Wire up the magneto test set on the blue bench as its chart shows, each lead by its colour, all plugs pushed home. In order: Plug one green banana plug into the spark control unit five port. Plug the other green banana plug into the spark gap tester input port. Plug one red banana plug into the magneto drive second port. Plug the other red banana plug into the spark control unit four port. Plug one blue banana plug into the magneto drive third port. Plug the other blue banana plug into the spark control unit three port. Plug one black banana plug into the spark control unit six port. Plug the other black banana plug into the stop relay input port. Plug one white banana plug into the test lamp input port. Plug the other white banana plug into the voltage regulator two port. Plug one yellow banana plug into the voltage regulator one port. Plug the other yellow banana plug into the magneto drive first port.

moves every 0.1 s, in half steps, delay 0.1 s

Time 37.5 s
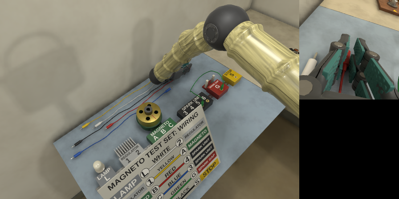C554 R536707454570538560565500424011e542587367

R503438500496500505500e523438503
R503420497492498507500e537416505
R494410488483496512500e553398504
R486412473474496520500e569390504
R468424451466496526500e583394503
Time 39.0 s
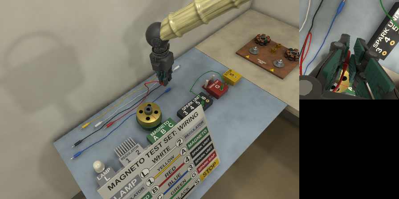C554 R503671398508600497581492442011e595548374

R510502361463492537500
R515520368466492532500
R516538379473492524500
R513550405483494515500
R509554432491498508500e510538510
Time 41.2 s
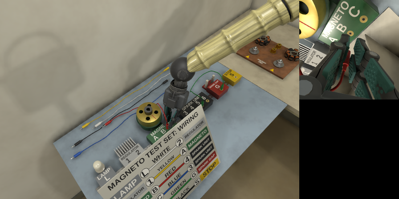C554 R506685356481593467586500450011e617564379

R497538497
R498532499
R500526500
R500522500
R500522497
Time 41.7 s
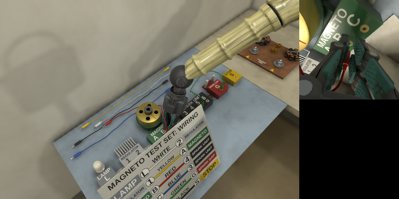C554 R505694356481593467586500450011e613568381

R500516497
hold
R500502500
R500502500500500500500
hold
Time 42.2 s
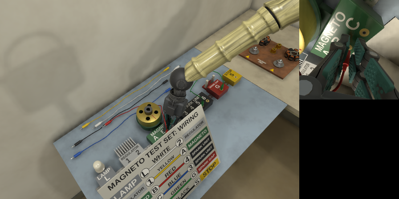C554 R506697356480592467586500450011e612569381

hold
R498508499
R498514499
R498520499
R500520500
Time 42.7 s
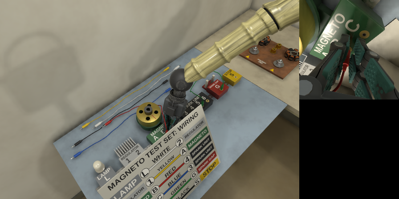C554 R506698356481592467587500450011e611570381

R500522500
R500524500
hold
hold
R500506500
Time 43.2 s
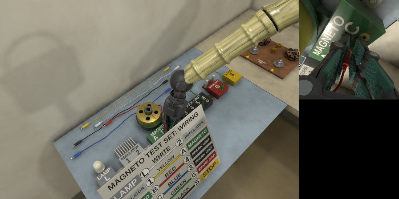C554 R506700356480592466587500450011e611571382

R500498500
R500496500
hold
hold
R500498500
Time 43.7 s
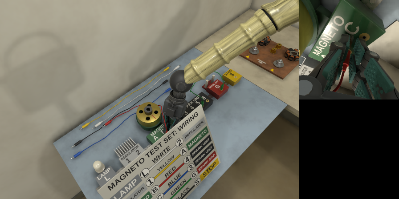C554 R506700356481592467587500450011e610570382

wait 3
R500498500500500500511
hold
hold
R500500497
R501498498
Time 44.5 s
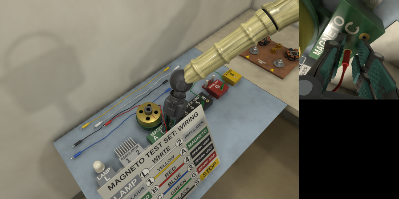C554 R506700356481592467587500450022e611570382

R502490501
R502478507
R506464512
R507452516
R506444518501502498500
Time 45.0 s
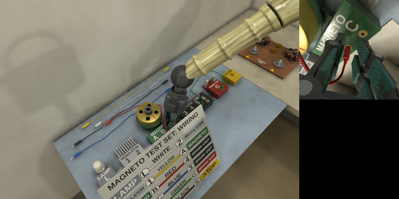C554 R507694358480592467586500450022e613568381

R501442518502512494522e519470489
R491446521503532484500e491452485
R478452521502552476500
R462458518501566467500
R452470515497574462500
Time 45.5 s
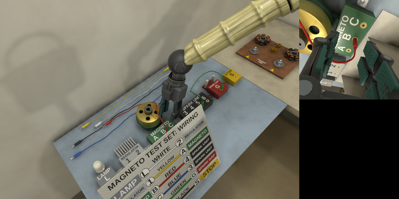C554 R504680364484595473568491427044e614557377

R445480514495578462500
R442490512491578464500e395468477
R440494508486576466500
R438498507484574469500
R437498505481574472500
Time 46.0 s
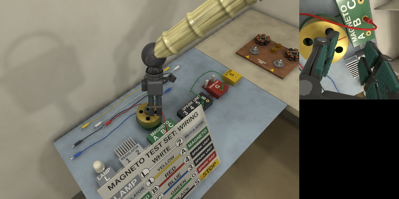C554 R489676367498596471497471404044e586544371

R437498505480572474500
R439498505479570475500e444528496
R438498507478568477500e453530498
R438498507476566478500e454532499
R437498505475564477500e459534500
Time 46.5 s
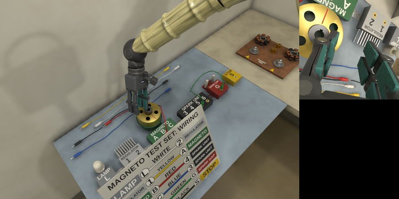C554 R472675369495589454433463435044e568549368

R438500504472564477500e465540502
R437498505471564479500e471540505
R437498508467564481500
R437500505464564484500
R437506505461564484500
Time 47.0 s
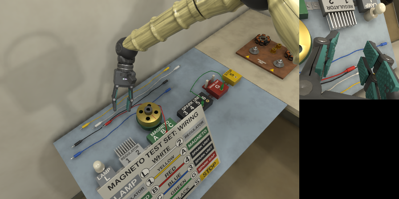C554 R455675371480576438404471496044e558559369

R440514508456564488500
R444526509454566493500
R453538511454564499500
R464546509458560502500
R474552507463552504500
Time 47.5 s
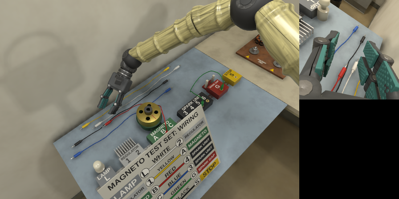C554 R440681373447551433419491558044e559576374

R485554506475538505500
R492554504487524507500
R497548503495512503500
R499538502499504502500
R497522500
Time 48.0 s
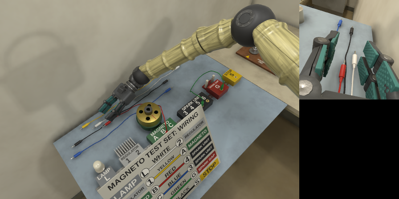C554 R437695374429539441436501577044e565594378

R500512497
R501504498
hold
hold
hold
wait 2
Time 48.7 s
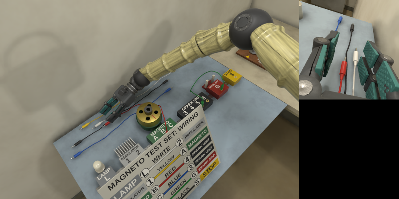C554 R437698374429538441436500577044e564597378

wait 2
R497518500500500500476
R493538502
R493546499
R496538499
R500524500
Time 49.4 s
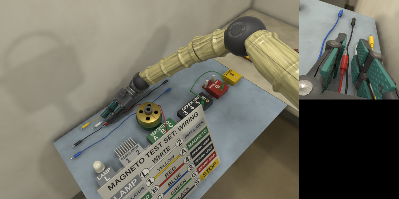C554 R435705374429538441436500577020e562602377

R501514498
hold
hold
R500500500502500501480
hold
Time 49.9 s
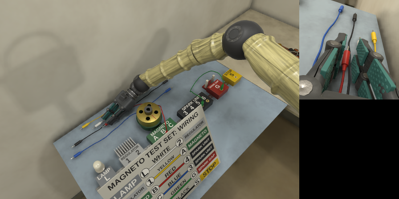C554 R435708374429538441436500577020e561605377

R500500500500500500500
hold
hold
hold
R500490497
R501478496
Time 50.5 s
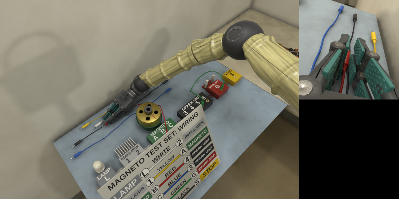C554 R435708374429538441436500577011e561605377

R501460496501498498500e512468504
R502444491505494497500
R503432490515484491500
R506428492527472486500
R514430499535464482500
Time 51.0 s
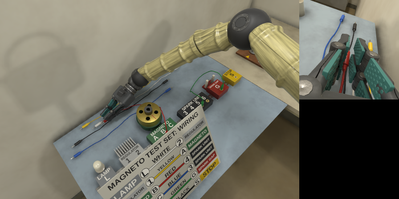C554 R436696373433543439432498573011e562593377

R525434505541458482500
R539442516545456485500
R550452525546456488500
R559464532545454492500
R562476538543452494500
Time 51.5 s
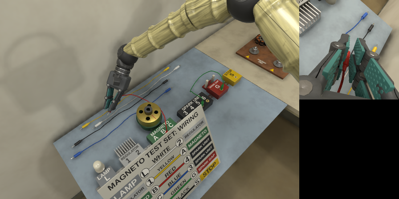C554 R444680376462572442410486542011e553564368

R564486542542448498500
R563490540542446503500
R564490542539444506500e522456492
R564488542536440509500
R564488542531436512500
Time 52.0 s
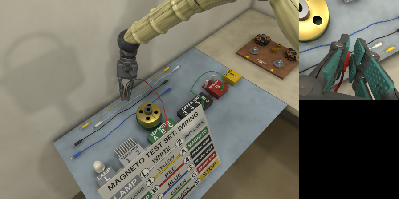C554 R461675387484591462403478489011e555549363

R564490542530432514500
R564490542526428516500
R564490539522424518500
R562488535519420521500
R566490530518416519500e596510531
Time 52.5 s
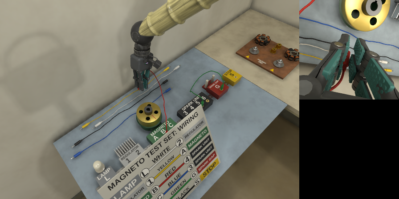C554 R479673398489597478434476429011e570543366

R572490519513412519500
R572492510509408520500
R570494500506406521500
R570496490505404519500
R566496482502402517500e590542519
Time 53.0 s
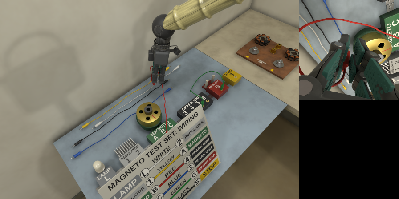C554 R497670402488597480513481403011e598548374

R561498475500402516500
R560500471497402516500
R559498468495400516500
R558500470493400515500
R558504470491400511500e538534507
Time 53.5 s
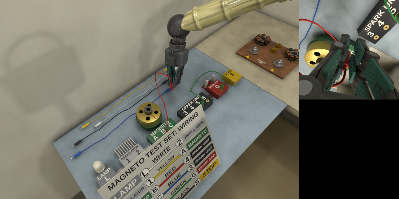C554 R515670396495595471588490453011e618558377

R557510471490404510500
R557518471489412507500
R553530473491430505500
R543540476493450502500
R529544483496472502500
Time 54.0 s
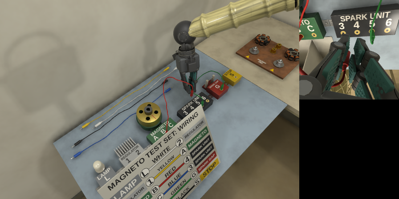C554 R530674389513593466594499533011e626565379

R518540491497488500500
R511530493e502518504
R504520495
hold
hold
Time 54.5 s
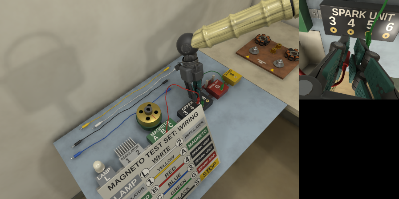C554 R535683386517592466589500546011e627570380

hold
hold
hold
hold
R501516498
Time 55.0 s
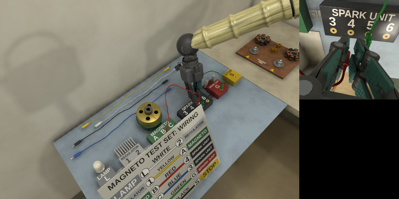C554 R535684386517592466589500545011e627570380

R500532500
R500540500
R500536500
R500530500
R498522499
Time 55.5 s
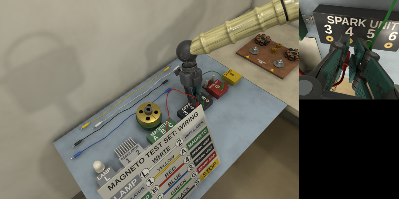C554 R535692386517592465589500545011e624573381

R498520499
R500518497
R501512498
hold
R501500498503500500500
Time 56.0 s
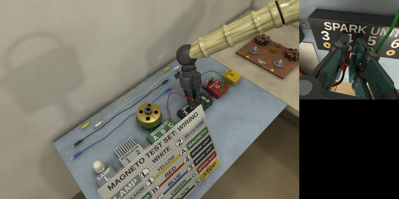C554 R535696386517592465589501545011e622575381

hold
hold
R500502500
R500504500
R500512500e497512503
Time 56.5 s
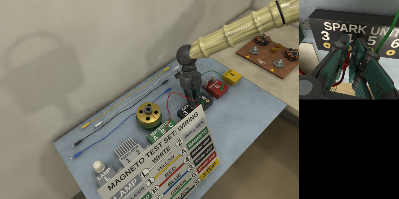C554 R535696386517592466589500545011e622574381

R500518500
R500522500
R500520500
R501522498
R501518498
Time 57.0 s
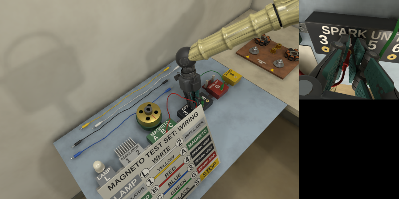C554 R535700386518592466589500546011e621576382

R501516498
hold
hold
R501506498
R501498498
R501496498
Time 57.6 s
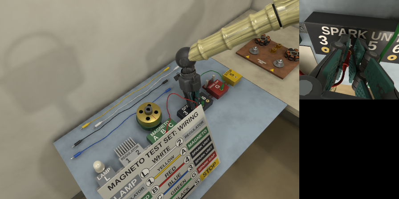C554 R535700386518592466589500546011e620577382

hold
hold
R498498499
hold
hold
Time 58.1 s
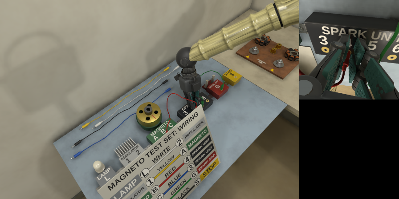C554 R535699386517593466589500545011e621576382

hold
R501498498500500500511
hold
hold
R498500499
R497496500
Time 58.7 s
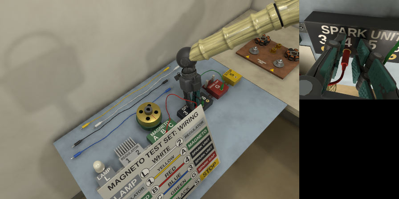C554 R535699386517593466589500545022e621576382

R497488503
R497478507
R494466511
R490454515
R486448520501502498500
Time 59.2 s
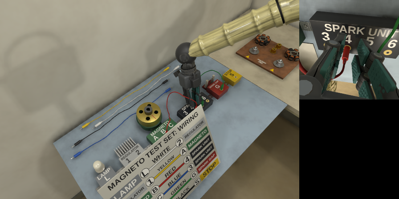C554 R534694388517593466589500545022e622574381

R483446525508510493522e494474495
R479450526521526486500
R475456528534540481500
R469460532543550473500
R465466534548554467500e401434482
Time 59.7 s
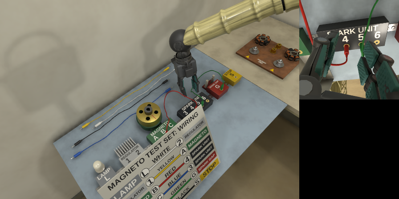C554 R529681395521595479596484523044e618564380

R462476534546550465500
R461484535544546468500
R460488537544542471500
R457494537547538474500e375482470
R455498536549532478500
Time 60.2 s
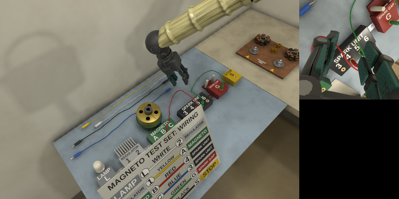C554 R519675405545589503585459468044e588551374

R457506534552528480500
R461510533558526483500
R465518528561524482500e376518456
R470524524562524481500e376538456
R475534521560524479500e374558455
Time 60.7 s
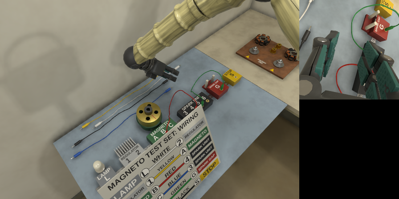C554 R509678414564571530565472430044e555551364

R481542518559524478500e377578455
R484548513552522478500e396592460
R489552507538516482500e422596473
R496554502526510487500e447584483
R502548501513504493500e471560492
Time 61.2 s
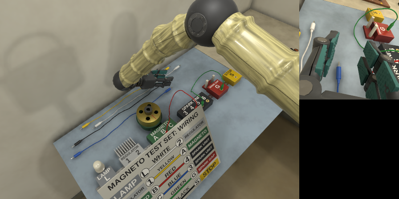C554 R504690418581541541546498411044e527572355

R501536498e488536498
R501522498
R500514500
hold
hold
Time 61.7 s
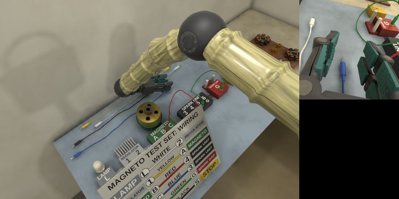C554 R504697418582538542546500411044e523582354

R500498497
hold
R501500498500500500476
R503500497
R504500495
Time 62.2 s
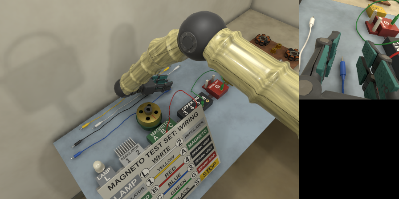C554 R505697418582538542546500411030e523582354

R504500495500502500500
R503508497
R501526498
R500538500
R500538500
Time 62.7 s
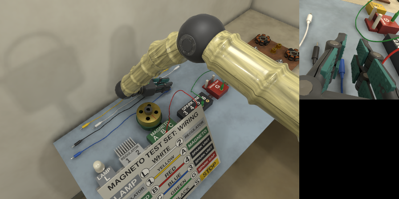C554 R505701417583538541545500411020e523583354

R500532497
R500524497
R500518497
hold
R500502500500498500490
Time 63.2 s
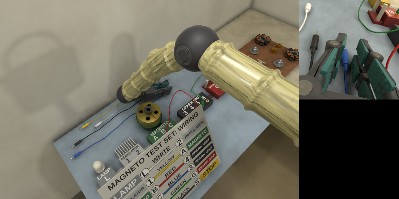C554 R505707417583538541545500411020e521590353

R499502502500500500490e507500503
R500502500499500502483
R500502500
hold
R500502500500500500500
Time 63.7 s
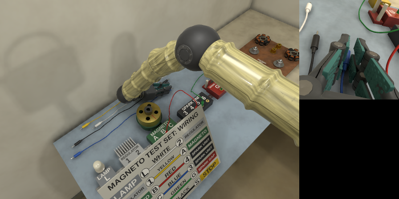C554 R505708417582538542545500411011e522591354

hold
hold
R503488500
R504472501
R509446502496498505500
R512430502491496511500e537412515
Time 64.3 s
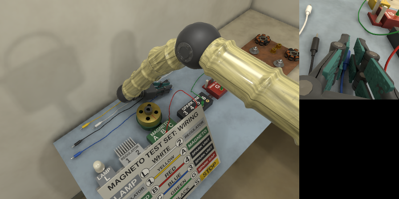C554 R506705417582538542545500411011e522588354

R513420500482492519500e562390525
R513422497474488525500e584382530
R512426489466484532500e609380534
R509430476460484537500e630390536
R507438459457484540500e642406535
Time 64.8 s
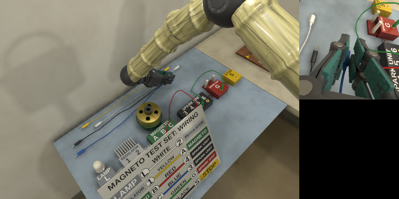C554 R509686417569560540555493417011e541559360

R506448445457484540500e646428533
R502460434457486540500e644454535
R500472428457488537500e642480535
R501482426459488538500e637502534
R501488426461488538500e633518533
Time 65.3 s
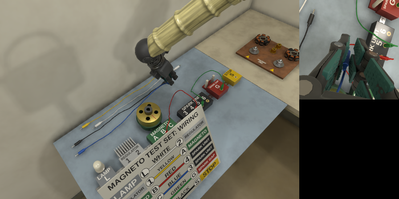C554 R510673402536591519570487430011e578542368

R498488426461488538500
R498490426460488540500
R502496424461488538500
R506506423464488538500
R512524422467488535500e600582522
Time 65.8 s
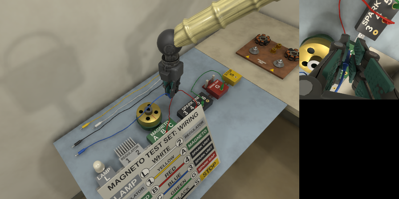C554 R510670382502599489581492442011e610549375

R516540426469490529500
R519550438479494519500
R518552455488496511500
R515542471
R510526485
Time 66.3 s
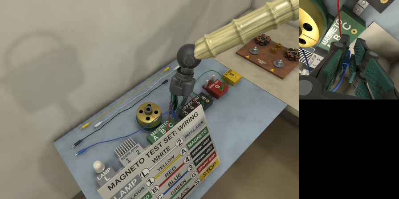C554 R513680365482593467587499450011e628566379

R505512494
hold
hold
R498498499
hold
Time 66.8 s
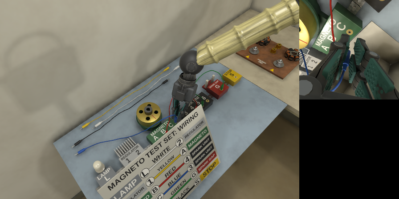C554 R515684363481592467587499450011e628567379

hold
R498516499
R496532499
R496538499
R498536499e489522507
